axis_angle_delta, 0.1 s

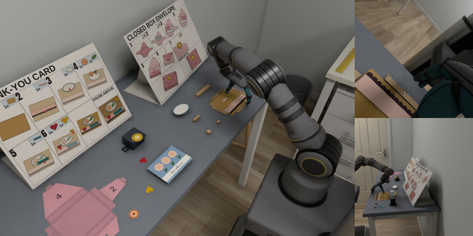R 388 -231 38, 0 0 -100, -99 13 0, 81, tips 13 -10 103, 17 88 104, 3 87 105. Base. Camera 129 651 765, 38 -62 -69, -85 -52 0

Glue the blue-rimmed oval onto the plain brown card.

thumb: 0.0 0.0 0.0; index: 0.1 0.1 0.0; middle: 0.0 0.3 0.0
base: 0.0 0.0 0.0
